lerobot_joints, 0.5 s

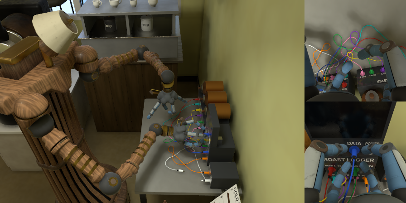R joints 16 58 -90 98 -19 -65 -145, 830 175 204, 94 28 -18, 8 -72 -69, 52, tips 0 -40 178, 34 1 178, 0 32 178, -32 1 179. L joints 68 84 -87 121 86 -96 11, 573 333 198, 0 0 -100, -73 68 0, 23, tips 0 21 163, 146 0 158, 0 -22 163, -146 0 157. Torso joints 351. Base. Camera 915 -870 1328, -27 72 -64, 95 31 -5
{"right_j1.pos": 16.4, "right_j2.pos": 57.6, "right_j3.pos": -89.9, "right_j4.pos": 97.8, "right_j5.pos": -18.9, "right_j6.pos": -64.9, "right_j7.pos": -144.8, "right_grip.pos": 27, "right_thumb_x.pos": 0.0, "right_thumb_y.pos": -39.9, "right_thumb_z.pos": 178.1, "right_index_x.pos": 34.3, "right_index_y.pos": 0.6, "right_index_z.pos": 177.9, "right_middle_x.pos": 0.0, "right_middle_y.pos": 31.6, "right_middle_z.pos": 178.4, "right_ring_x.pos": -32.0, "right_ring_y.pos": 0.9, "right_ring_z.pos": 179.0, "left_j1.pos": 67.5, "left_j2.pos": 84.0, "left_j3.pos": -86.9, "left_j4.pos": 121.4, "left_j5.pos": 86.0, "left_j6.pos": -95.5, "left_j7.pos": 10.7, "left_grip.pos": 12, "left_thumb_x.pos": 0.0, "left_thumb_y.pos": 21.4, "left_thumb_z.pos": 162.6, "left_index_x.pos": 146.0, "left_index_y.pos": 0.1, "left_index_z.pos": 157.5, "left_middle_x.pos": 0.1, "left_middle_y.pos": -21.6, "left_middle_z.pos": 163.0, "left_ring_x.pos": -146.2, "left_ring_y.pos": 0.0, "left_ring_z.pos": 157.1, "t1.pos": 351.2, "forward.pos": 0.0, "left.pos": 0.0, "turn_left.pos": 0.0}

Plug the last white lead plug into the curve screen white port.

{"right_j1.pos": 21.2, "right_j2.pos": 56.3, "right_j3.pos": -91.4, "right_j4.pos": 110.5, "right_j5.pos": -18.8, "right_j6.pos": -73.1, "right_j7.pos": -148.6, "right_grip.pos": 39, "right_thumb_x.pos": 0.0, "right_thumb_y.pos": -47.8, "right_thumb_z.pos": 179.1, "right_index_x.pos": 47.4, "right_index_y.pos": -0.3, "right_index_z.pos": 179.0, "right_middle_x.pos": 0.0, "right_middle_y.pos": 47.5, "right_middle_z.pos": 179.0, "right_ring_x.pos": -47.8, "right_ring_y.pos": 0.0, "right_ring_z.pos": 179.0, "left_j1.pos": 64.7, "left_j2.pos": 83.5, "left_j3.pos": -87.4, "left_j4.pos": 120.7, "left_j5.pos": 85.5, "left_j6.pos": -95.3, "left_j7.pos": 9.7, "left_grip.pos": 12, "left_thumb_x.pos": 0.0, "left_thumb_y.pos": 21.8, "left_thumb_z.pos": 162.4, "left_index_x.pos": 145.8, "left_index_y.pos": 0.5, "left_index_z.pos": 157.8, "left_middle_x.pos": 0.2, "left_middle_y.pos": -21.8, "left_middle_z.pos": 162.7, "left_ring_x.pos": -146.2, "left_ring_y.pos": 0.0, "left_ring_z.pos": 157.1, "t1.pos": 350.6, "forward.pos": 0.2, "left.pos": 0.1, "turn_left.pos": 0.0}
